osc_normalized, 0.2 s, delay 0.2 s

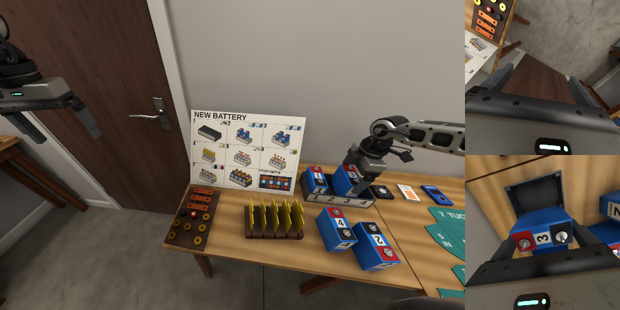R 401 -492 98, 0 0 -100, -95 32 1, 100. L 491 319 322, 0 0 -100, 0 100 0, 110. Base. Camera 123 -15 535, 73 -13 -67, -17 -98 0

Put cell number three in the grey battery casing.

[0.000, 0.002, -0.024, 0.000, 0.000, 0.000, -0.56, 0.000, 0.000, 0.000, 0.000, 0.000, 0.000, -1.00, 0.000, 0.000, 0.000]
